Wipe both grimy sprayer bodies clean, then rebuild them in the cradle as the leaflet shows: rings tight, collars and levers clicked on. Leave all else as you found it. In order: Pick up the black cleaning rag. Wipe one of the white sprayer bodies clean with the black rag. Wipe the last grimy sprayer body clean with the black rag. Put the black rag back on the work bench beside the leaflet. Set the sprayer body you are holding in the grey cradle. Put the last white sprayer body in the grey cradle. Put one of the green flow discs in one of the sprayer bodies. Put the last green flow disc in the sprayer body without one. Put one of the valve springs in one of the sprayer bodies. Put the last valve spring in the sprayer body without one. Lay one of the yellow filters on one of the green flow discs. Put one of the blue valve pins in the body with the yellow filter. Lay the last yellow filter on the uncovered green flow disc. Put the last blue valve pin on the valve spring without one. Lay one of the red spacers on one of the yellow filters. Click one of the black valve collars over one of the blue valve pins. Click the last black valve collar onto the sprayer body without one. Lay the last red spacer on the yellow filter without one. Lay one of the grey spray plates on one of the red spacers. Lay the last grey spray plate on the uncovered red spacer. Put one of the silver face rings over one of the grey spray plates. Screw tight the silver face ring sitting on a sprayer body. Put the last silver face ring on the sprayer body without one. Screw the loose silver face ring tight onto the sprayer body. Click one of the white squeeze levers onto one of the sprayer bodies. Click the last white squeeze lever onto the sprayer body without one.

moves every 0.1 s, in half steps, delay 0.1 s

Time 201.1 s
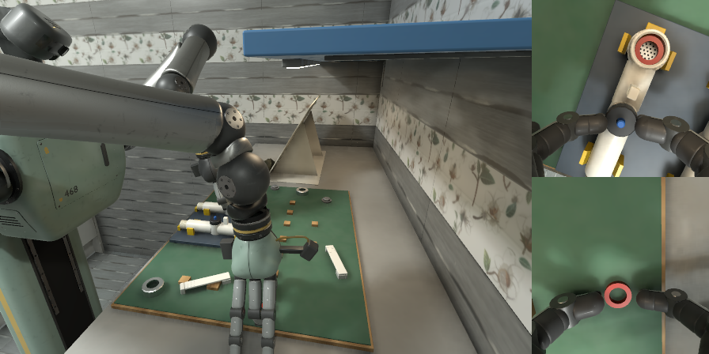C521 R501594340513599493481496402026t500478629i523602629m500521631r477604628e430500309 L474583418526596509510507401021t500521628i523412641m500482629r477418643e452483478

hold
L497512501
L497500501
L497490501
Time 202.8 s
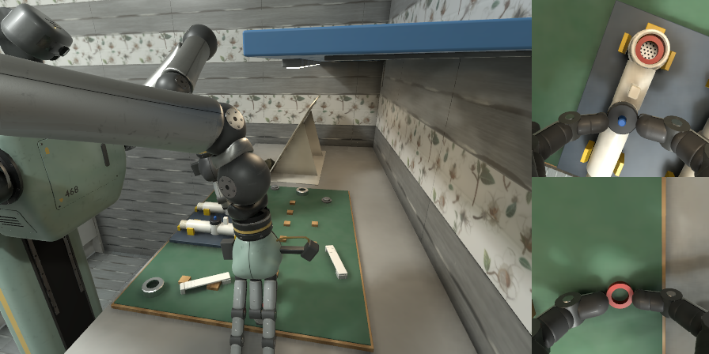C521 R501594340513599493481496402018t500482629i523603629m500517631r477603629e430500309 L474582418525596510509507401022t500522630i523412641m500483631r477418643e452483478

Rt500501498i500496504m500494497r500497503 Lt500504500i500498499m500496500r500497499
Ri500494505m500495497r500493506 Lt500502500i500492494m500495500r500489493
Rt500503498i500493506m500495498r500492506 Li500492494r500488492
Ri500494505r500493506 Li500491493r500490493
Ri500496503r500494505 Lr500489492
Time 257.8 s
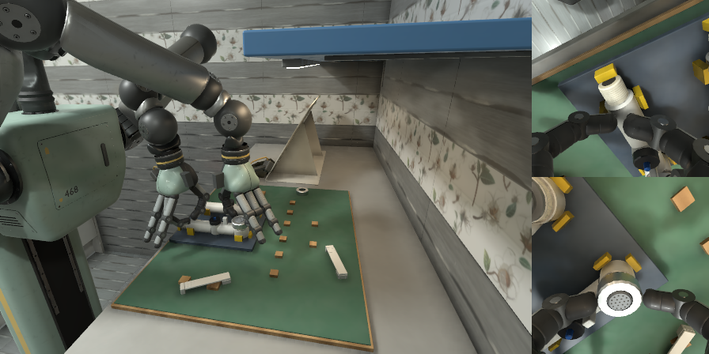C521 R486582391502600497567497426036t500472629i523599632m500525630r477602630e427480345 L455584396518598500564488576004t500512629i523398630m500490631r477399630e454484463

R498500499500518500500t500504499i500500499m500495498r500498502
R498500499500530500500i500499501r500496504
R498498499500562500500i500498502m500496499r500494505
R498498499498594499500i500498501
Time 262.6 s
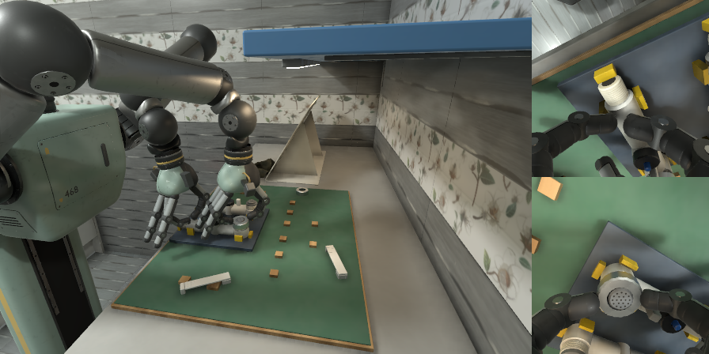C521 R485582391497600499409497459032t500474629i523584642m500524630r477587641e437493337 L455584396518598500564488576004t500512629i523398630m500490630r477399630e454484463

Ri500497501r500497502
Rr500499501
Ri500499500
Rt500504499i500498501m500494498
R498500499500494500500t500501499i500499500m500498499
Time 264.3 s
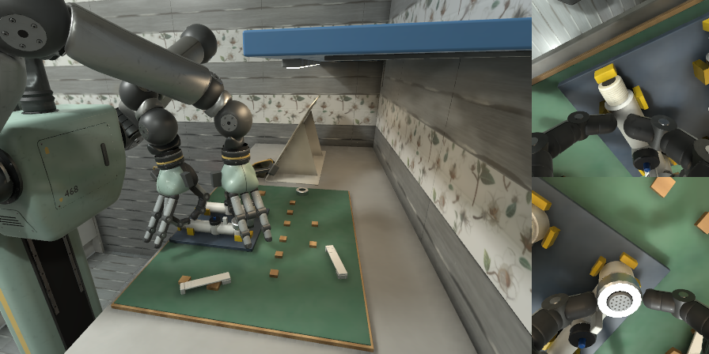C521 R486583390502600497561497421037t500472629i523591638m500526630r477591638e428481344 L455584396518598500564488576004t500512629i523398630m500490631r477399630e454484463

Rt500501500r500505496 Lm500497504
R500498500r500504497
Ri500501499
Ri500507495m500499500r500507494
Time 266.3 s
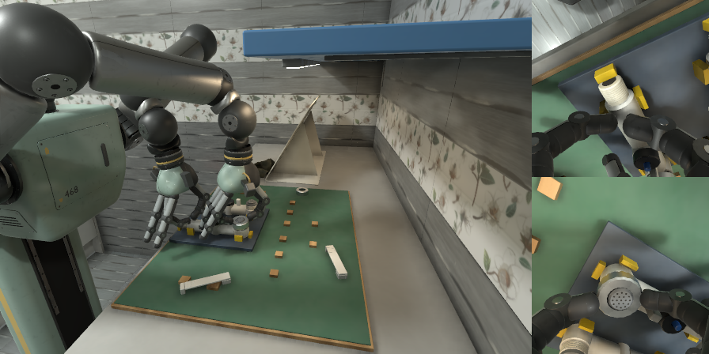C521 R485583391497600499409497459032t500474629i523588641m500523630r477581644e438494337 L455584396518598500564488576003t500511629i523398630m500490631r477399630e454484463

Ri500500499
Lt500501500
R497500501500496500500t500503499i500501499m500495498
R497500501500492500500t500501500i500502499m500499500e497494507
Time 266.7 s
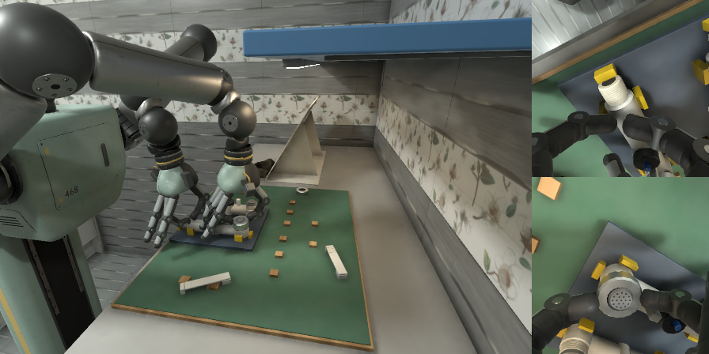C521 R485583391497600499409497458032t500474629i523585643m500523630r477580644e438494337 L455584396518598500564488576004t500511628i523398630m500490630r477399630e454484463

R498500499500468500500t500499500m500501500
R498500499501432498500
R498500499501408498500t500498500m500502500 Lt500501501
R498498499501400498500
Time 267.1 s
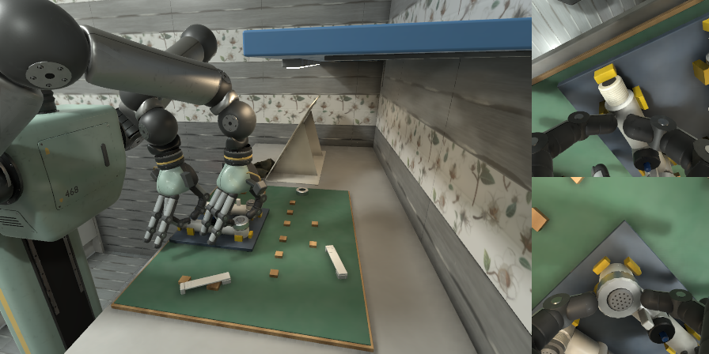C521 R485583390498600498437497422035t500472629i523587642m500525630r477580644e435490339 L455584396518598500564488576004t500511628i523398630m500490630r477399630e454485463

R500498500501400498500m500501500
R500498500501400498500
R500498500500400500500e482476517
R500498500500402500500 Lm500497504
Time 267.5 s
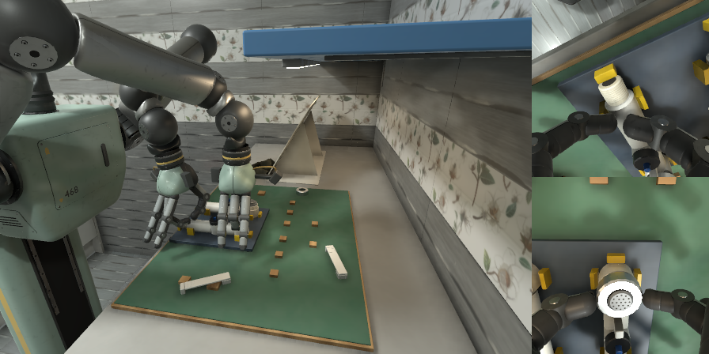C521 R486583390500600497508497400037t500471629i523587641m500525630r477580644e431485342 L455584396518598500564488576004t500512628i523398630m500490630r477399630e454485463

R499498502498400499500i500505496r500507496
R499500502498400499500t500501500
R499500502498424499500
R498498499501464498500i500505497r500509494 Lt500500501m500496504
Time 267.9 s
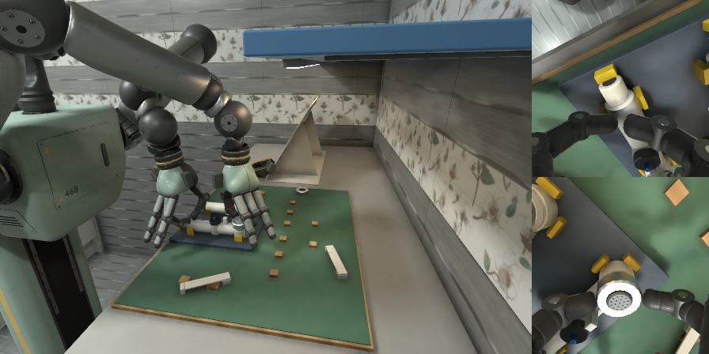C521 R486583391502600497570496429036t500472629i523587641m500525630r477586641e428481345 L455584396518598500564488576004t500512628i523398630m500490630r477399630e454484463

hold
R498498499500500500500
Ri500506496
R500500500i500506496
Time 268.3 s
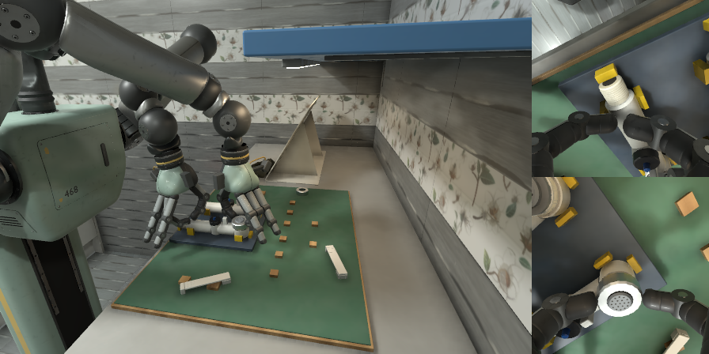C521 R486583390503600497573496431036t500472629i523591639m500525630r477593637e427480345 L455584396518598500564488576004t500511629i523398630m500490631r477399630e454484463

R500500500500504500500i500511491m500497501r500509493
R498500499500508500500i500509492m500495501r500509493
R498498499500514500500m500495500
R498500499500522500500t500504498i500504496m500494497
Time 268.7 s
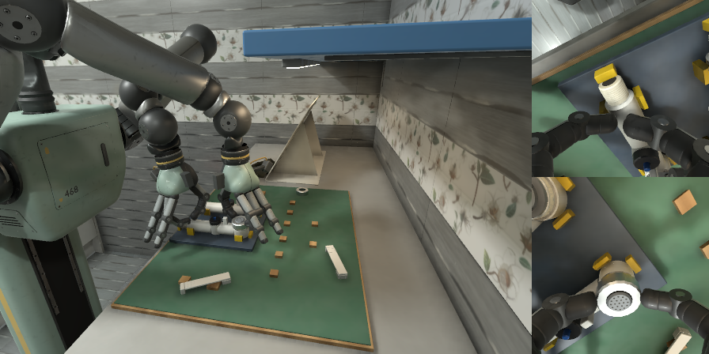C521 R486582390502600497568496427034t500472629i523599632m500523631r477601630e428481345 L455584396518598500564488576004t500511629i523398630m500490631r477399630e454484463

R497500501500528500500i500502498m500495497r500499501
R497500501500530500500t500505499m500495498r500497503
R497500501500530500500i500502498r500496503 Lt500501501m500496504
R498498499500532500500i500502499
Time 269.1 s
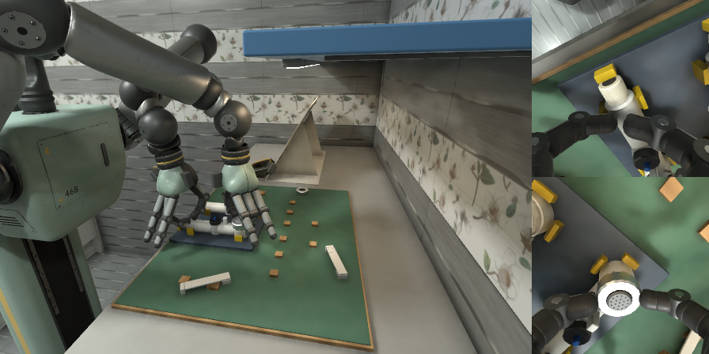C521 R486583390502600497550496414032t500473629i523597634m500523631r477599632e429482344 L455584396518598500564488576004t500512629i523398630m500490631r477399630e454484463

R498500499500530500500r500499501
R498500499500530500500m500494497r500498501
R498500499500532500500t500504498i500499500m500493497r500496503
R500500500500532500500t500506498i500497502m500492497r500497502
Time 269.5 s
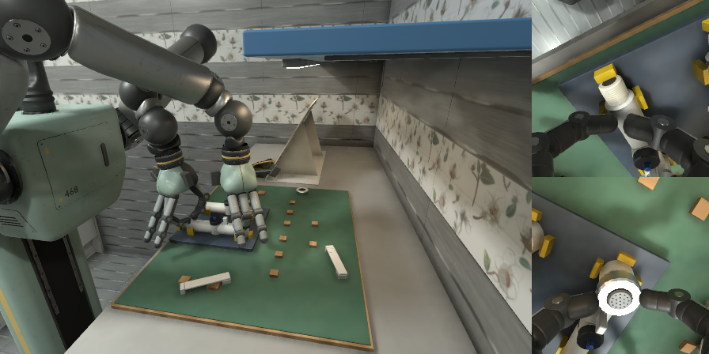C521 R485583390501600497529496404032t500473629i523598633m500523631r477596634e430484343 L455584396518598500564488576004t500512629i523398630m500490631r477399630e454484463

R500500500500530500500i500496503m500491497r500497502
R498500499500530500500t500507498i500496503m500490496 Lm500495504
R498500499500530500500t500507497m500489495
R498500499500530500500t500508497m500488495
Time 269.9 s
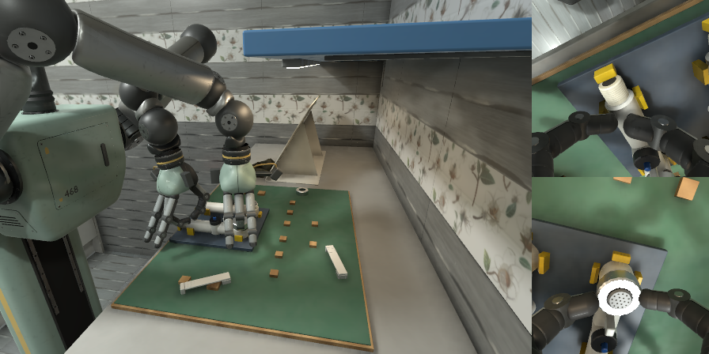C521 R485583390500600497509497400032t500474629i523594636m500523631r477594636e431485342 L455584396518598500564488576004t500512629i523398630m500490631r477399630e454484463

R498500499500532500500
R498500499500532500500t500509497m500487494
R498500499500526500500t500509496m500486493
R498500499498518499500
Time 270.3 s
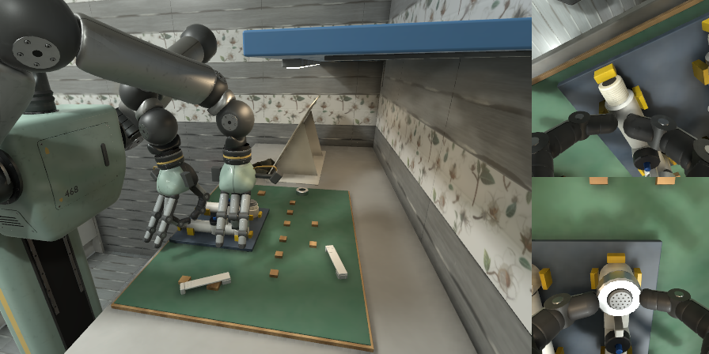C521 R486582390499600497486497401032t500473629i523593636m500523631r477593636e433486341 L455584396518598500564488576004t500512629i523398630m500490631r477399630e454484463

R498500499498512499500t500510495i500499501m500484492r500499501
R496500498500512500500
R496500498500512500500t500511495i500498501m500482491r500498501
R498500499500512500500
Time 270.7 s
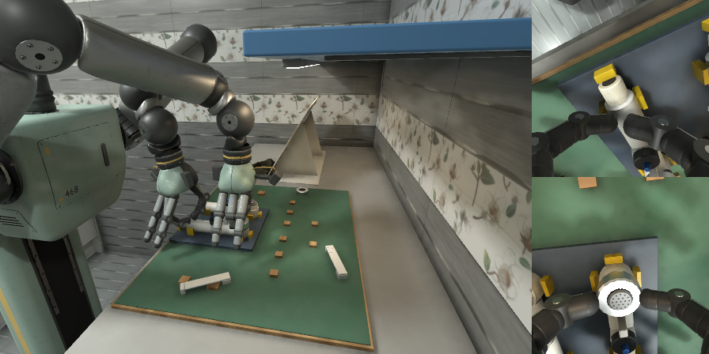C521 R486582390499600497477497403032t500473629i523593637m500523631r477593637e433487341 L455584396518598500564488576004t500512629i523398630m500490631r477399630e454484463

R498500499500512500500t500513495i500498501m500481490r500499501
R498498499500498500500 L498498499
Rt500514494i500499501m500479489r500499501
Lt500499500m500496502
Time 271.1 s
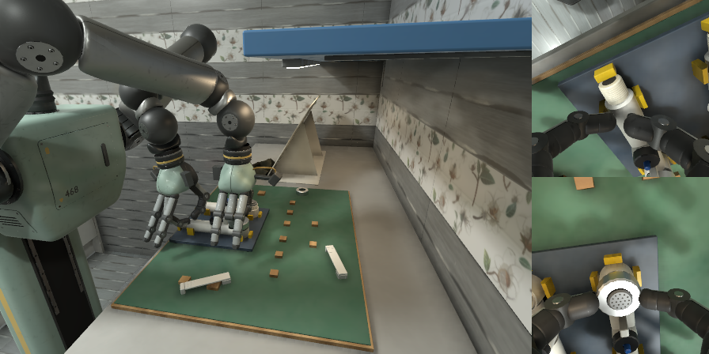C521 R486582390499600497476497403032t500473629i523591638m500523631r477592638e433487341 L455584396518598500564488576007t500512629i523398630m500488633r477399630e454484463

Rt500515493i500499501m500478488r500498501
Lm500499500
Rt500513494i500499501m500481490 Lm500501499
Rt500505498i500499500m500492497 Lm500502498
Rt500499500i500501500m500500501r500501500 Lt500501500m500503498
Ri500501499m500501500 Lm500503498
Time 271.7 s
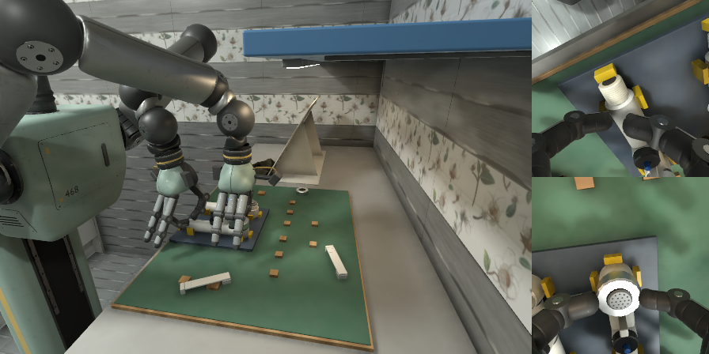C521 R486582390499600497476497403032t500473629i523590639m500523631r477590639e433487341 L455584396518598500564488576006t500511629i523398630m500487632r477399630e454484463

Rt500498500 Lm500503499
Ri500502499m500502500 Lm500502499
Rt500497500i500502498m500504500
Rt500495500i500503498m500504500
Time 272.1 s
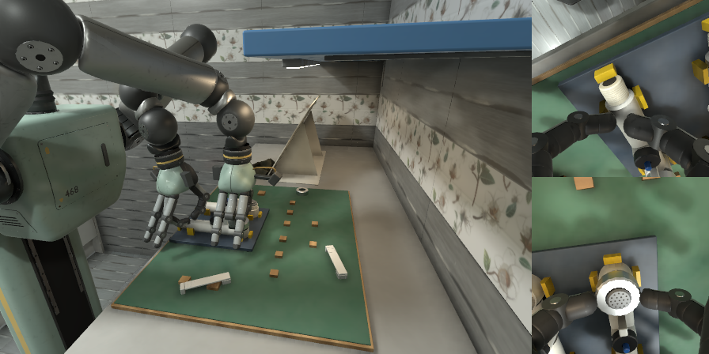C521 R486582390499600497475496403035t500472629i523589640m500524631r477591639e433487341 L455584396518598500564488576005t500512629i523398630m500489631r477399630e454484463

Rt500496500i500503498
Rt500498500i500504497m500503500r500503498
Rt500501500i500505496r500507495
Rt500502500i500510492r500507494
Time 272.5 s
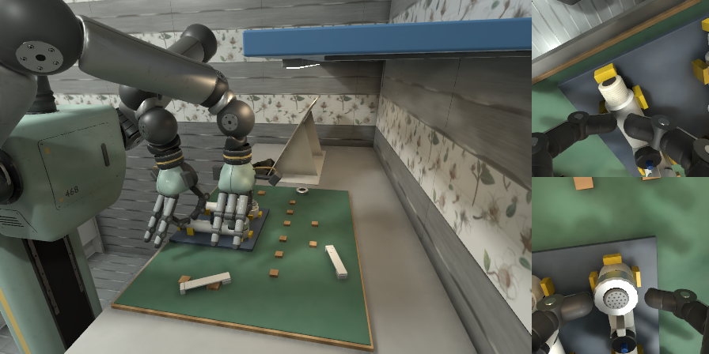C521 R486582390499600497475496403043t500468629i523590640m500528631r477593637e433487341 L455584396518598500564488576005t500512629i523398630m500490631r477399630e454484463

Ri500511491m500500499r500506495
Rr500504497
Ri500506495
hold
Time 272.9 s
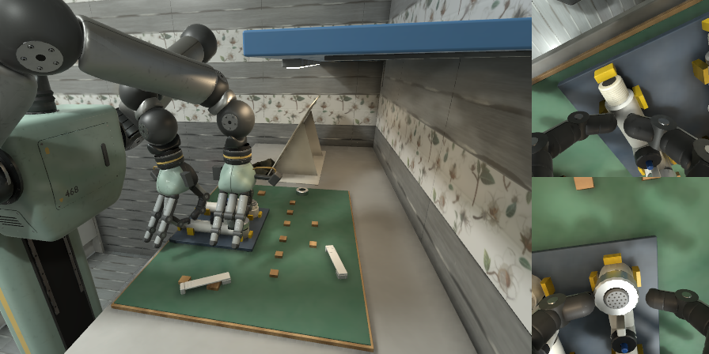C521 R486582390499600497475496403041t500470629i523595635m500528631r477597634e433487341 L455584396518598500564488576005t500512629i523398630m500490631r477399630e454484463

Rr500504496
Ri500503497
hold
Rt500502500i500506494m500499500 Lt500501500m500499500
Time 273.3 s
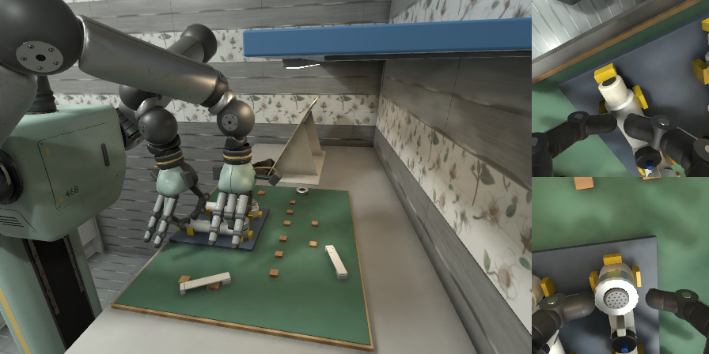C521 R486582390499600497475496403041t500470629i523595635m500528630r477601630e433487341 L455584396518598500564488576005t500512629i523398630m500490631r477399630e454484463

R498486495t500503499i500507494m500496499 Lt500505500m500495500
R495474485499500497500t500501500m500499500 L497498501t500508500m500492500
R488474454497498492500t500503499m500496499r500500501 L497480501502506501500t500511500m500489500
R481482419495496487500t500501500m500501501r500501500 L503460503504514500500t500512501m500488500
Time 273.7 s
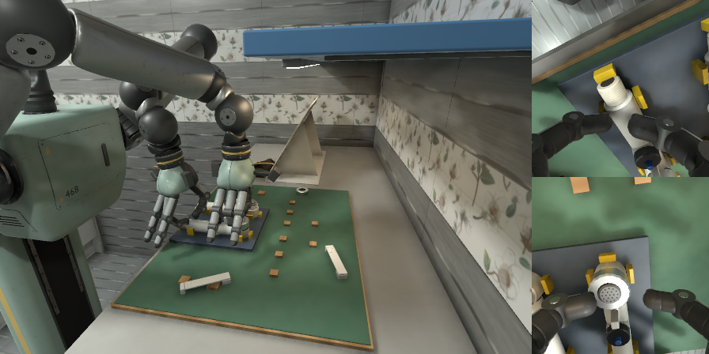C521 R485579388501600496476496403037t500471629i523599632m500526630r477602629e432486340 L455584397518598500565488575015t500517629i523398630m500484631r477399630e454484463

R480484401495496485500i500504497 L531458524509532499500t500512500m500488500
R480486397495496487500 L564468550517552500500t500510501m500491500
R481486399493496486500t500499500i500502498 L584482569519560501500e490494550
R480486406493498486500 L591494574518560503500e494500547
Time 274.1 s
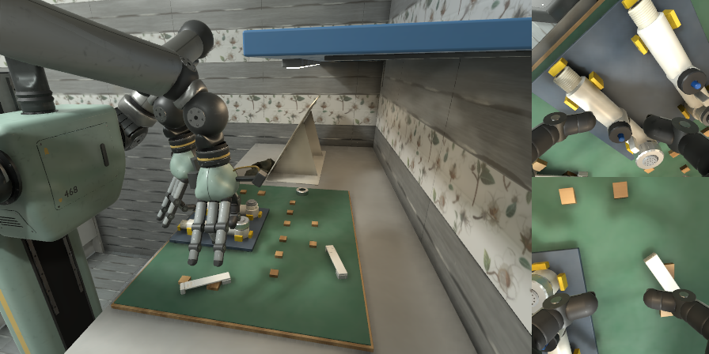C521 R481575363513599492479495402037t500472629i523603629m500527631r477601630e419481319 L467576406518598504587482547041t500530630i523398630m500471631r477399630e450481474

R483488424496498490500 L589498573518558503500t500502499e497504540
R487492441497498492500 L590500576518558503500e498504532
R492496467r500502498 L590500576518560503500
L593500575519560506500
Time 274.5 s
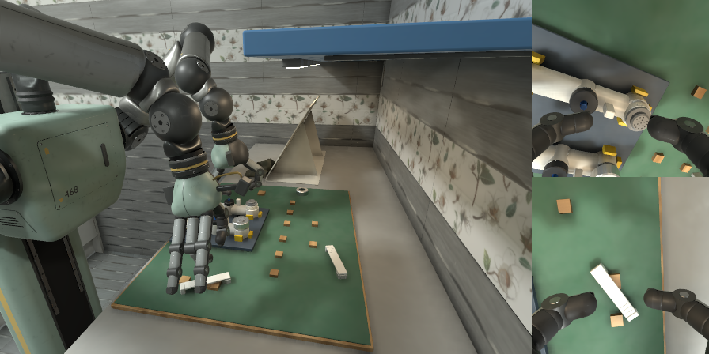C521 R479574349519598490479494402038t500472629i523603629m500527631r477601630e411480309 L487576422517598509598482502044t500531629i523398630m500470631r477399630e450482482

L592498576519558506500
L590498576519558506500
L591498574519560508500
L590500571519560508500e516516493
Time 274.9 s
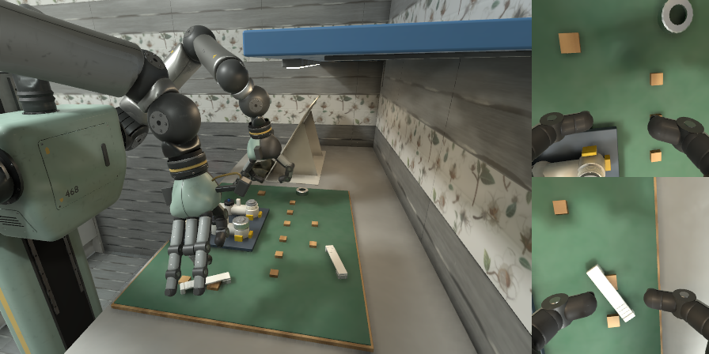C521 R479574350519598489479493402038t500472629i523603629m500527631r477601631e411480309 L505576436517598514592490463044t500532629i523398630m500470631r477399630e450483484

L588506570519560508500e523522490
L581516567518560509500e532532489
L557534547516550509500e534536490
L528548522513536505500e530538495
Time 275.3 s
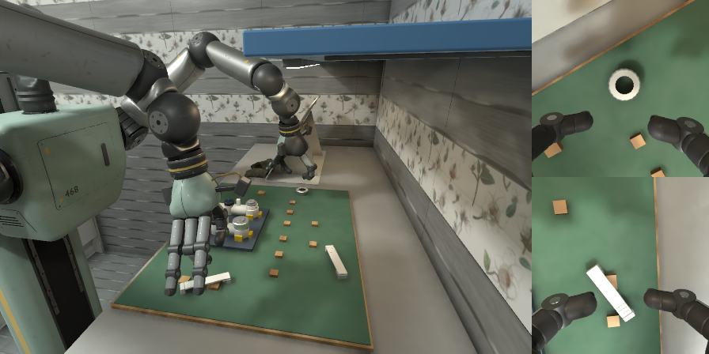C521 R479574350519598489479493402038t500472629i523603629m500527631r477601631e411480309 L524579451516597519568503427044t500532629i523398630m500470631r477399630e455487482

L509536506507520503500
hold
L496498498
hold
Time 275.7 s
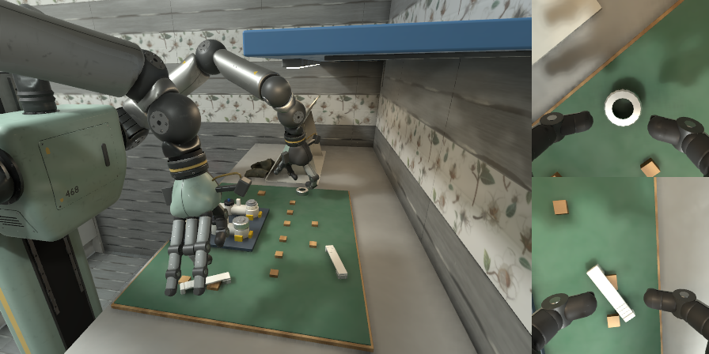C521 R479574350519598489479493402038t500472629i523603629m500527631r477601631e411480309 L527585453517596521558508419044t500532629i523398630m500470631r477399630e459492482

L498502499
L500514500500502500500
L499528502e514524508
L498532504e519532512
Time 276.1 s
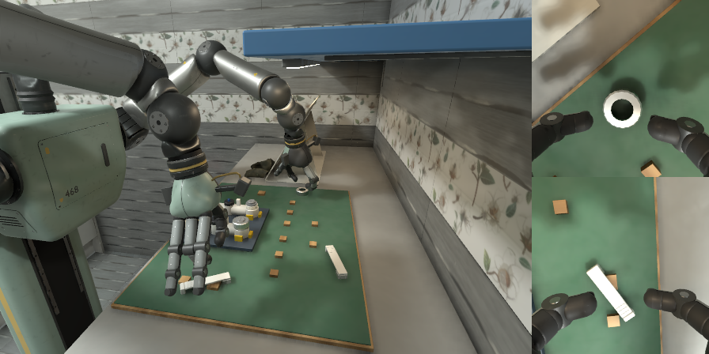C521 R479574350519598489479493402038t500472629i523603629m500527631r477601631e411480309 L527588453517596521557508418044t500532629i523398630m500470631r477399630e460494483

L500526504e516526509
L499514502e509516504
hold
hold
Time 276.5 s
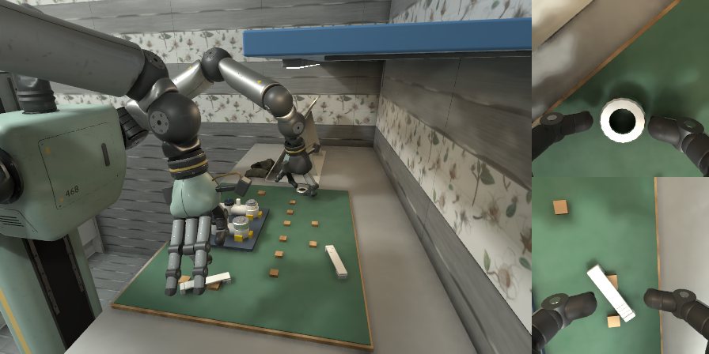C521 R479574350519598489479493402038t500472629i523603629m500527631r477601631e411480309 L527592454517596521557507418044t500532629i523398630m500470631r477399630e462498485

hold
Lt500497501i500499499m500502500r500499499
Lt500494501m500505500
Lt500494500
Lt500495500m500505500
Lm500505500
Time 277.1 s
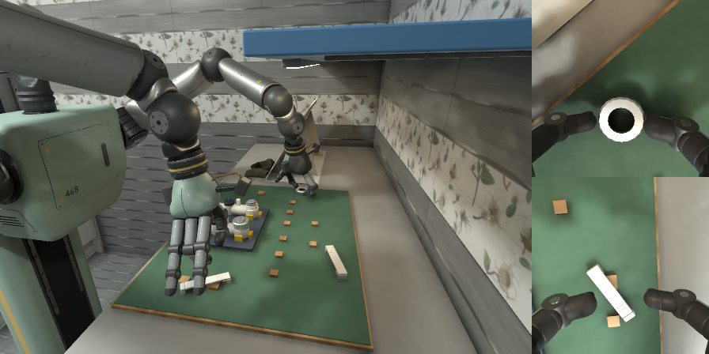C521 R479574350519598489479493402038t500472629i523603629m500527631r477601631e411480309 L527592454517596521557507418035t500527629i523399631m500474631r477399631e462498485

Lt500502499m500501499
Lt500500499i500499499m500504498r500499499
Lt500499498i500502502m500505497r500501501
Li500504503r500503503
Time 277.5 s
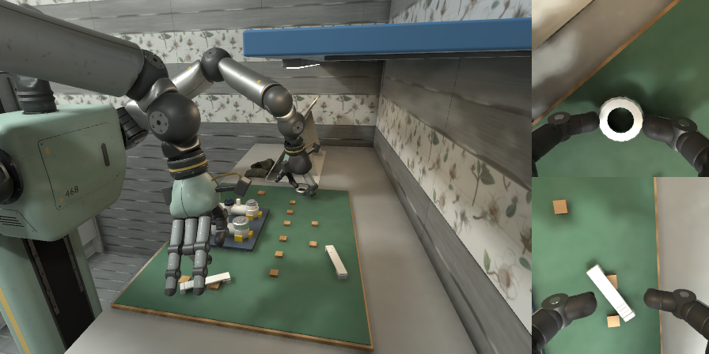C521 R479574350519598489479493402038t500472629i523603629m500527631r477601631e411480309 L527592454517596521557507418033t500527629i523399631m500476630r477400631e462498485

Lt500496499i500504503m500504499r500504503
Li500504503m500505499r500504503
Lt500495499i500506505m500506499r500504503
Li500507505m500507498r500507505
R497498503500502500500t500502500m500498500r500502498 Lt500494498i500507505m500509497
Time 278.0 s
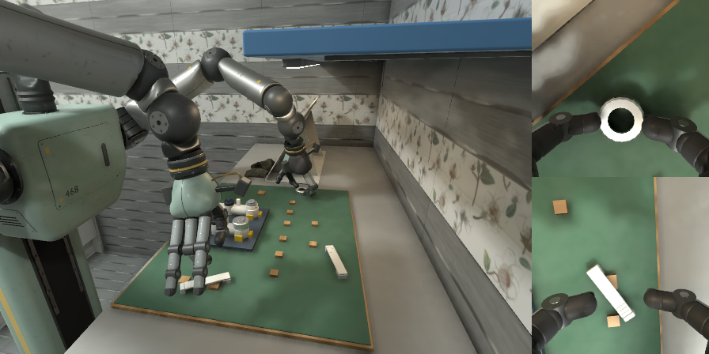C521 R479574350519598489479493402038t500472629i523603629m500527631r477601631e411480309 L527592453517596521557507418032t500526629i523406636m500477630r477405636e462498485

R490500520505522498500t500505500m500495500 Lr500507504
R478500543513546495500m500495500e508500507 L498496499i500504503r500506504
R471500561518564492500t500504500m500495500r500502498e511502511 L496478498i500504502r500506503
R466500573521576491500t500503500m500495500e518504514 L493456495i500502501r500506503
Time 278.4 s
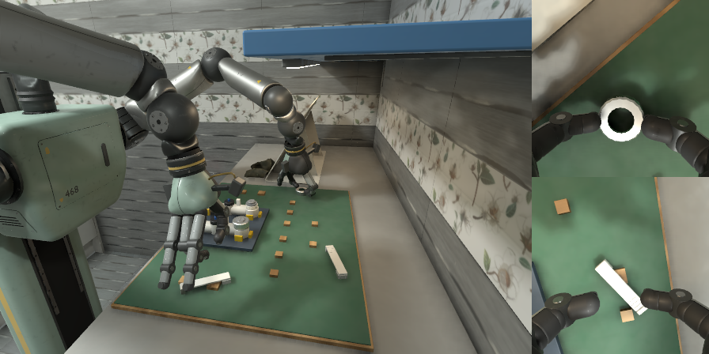C521 R476574356519598491457500410030t500475629i523603629m500522631r477600631e412480311 L527591453517596521557508418032t500526629i523412641m500477631r477413641e461497484

R462502577523580492500m500495500e523506518 L480432479
R462504577525582493500t500503500m500495500e524506521 L464418461i500502501r500504502
R463504574525580493500t500503500m500495500e523506522 L441444439r500504502
R463502574526580495500t500504500m500495500e526506526 L425478420500500500500e479464466
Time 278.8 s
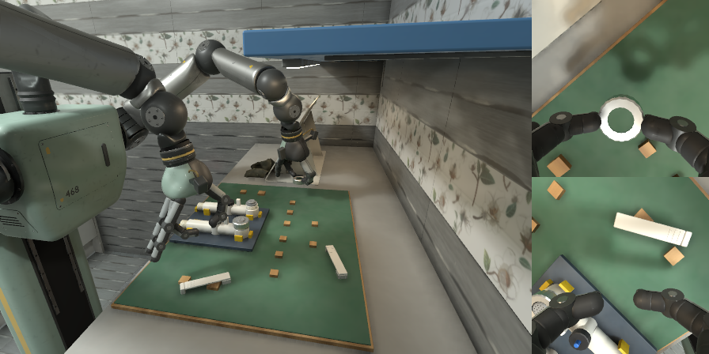C521 R468575373522598495414517451022t500478629i523603629m500517631r477600632e417481315 L522577448517596521557507418032t500526629i523415642m500477631r477419644e456489482

R465502576528582496500t500504500m500495500e528506531 L417496412i500503501e481468458
R465504576528582496500t500504500m500495500e529506535 L415498411e488478456
R469506576527580498500t500504500e529508540 L416498414498500499500e484478450
R477506577526580500500t500505499e531508545 L420498416i500504502r500501500e480474444
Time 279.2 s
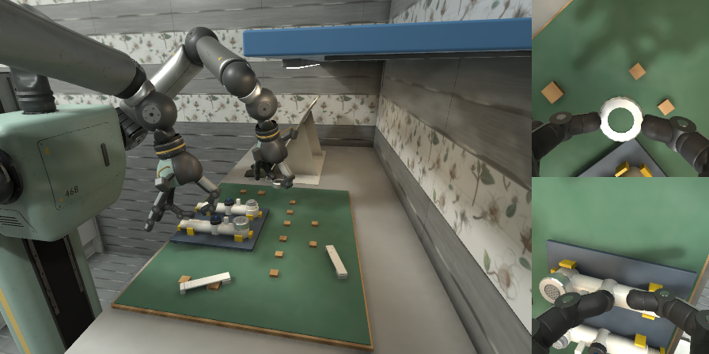C521 R461576390524597500404523514012t500482630i523603629m500511631r477600632e423482323 L503576429518596521557507418032t500526629i523418643m500477631r477421645e452483472

R486508576528580501500t500505499e536512549 L430502428e488488450
R495510576528580501500t500505499e535516551 L448506448499500502500e499498465
R501514578527580502500t500502498i500498501m500495497r500502498 L473506472
R509514579527578502500t500501500i500499500m500500499
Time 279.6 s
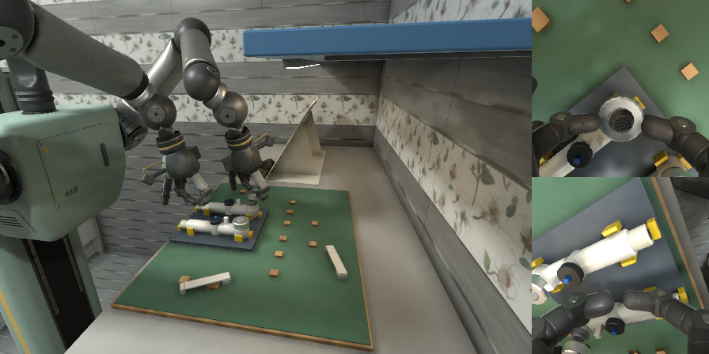C521 R458578405525597505425516565006t500486629i523603629m500510631r477600632e428484332 L491576416518596521557507418032t500526629i523422645m500477631r477423645e450480465

R510512567523564503500t500501500i500501500m500501500r500504497
R507510552518546503500 L497498501
R504504528511524500500r500503497
R501500509r500501499
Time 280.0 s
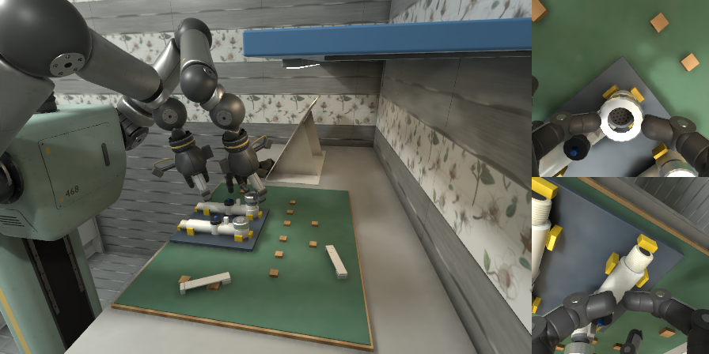C521 R461581421526596508466501594004t500488629i523603629m500510630r477602629e435489344 L490577415517596521557507418032t500526629i523422645m500477631r477423645e450481464

hold
hold
L497502501
L497506501
